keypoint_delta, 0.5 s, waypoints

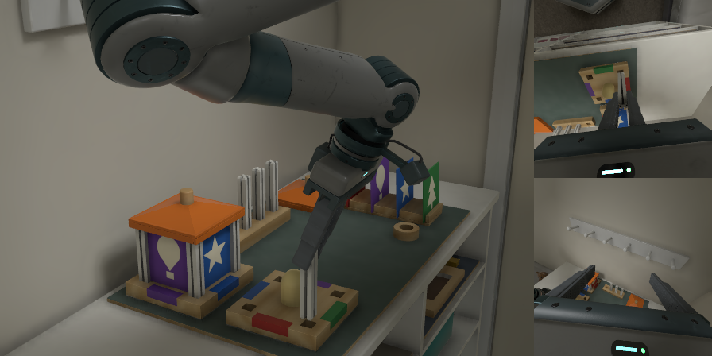R 234 -46 1244, -85 50 18, 20 0 98, 128. L 52 434 895, -33 93 18, -49 0 -87, 17. Camera 577, 0 34 94, 100 1 0

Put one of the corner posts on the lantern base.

R500500500500500500500500500 L500506501508501513492501485
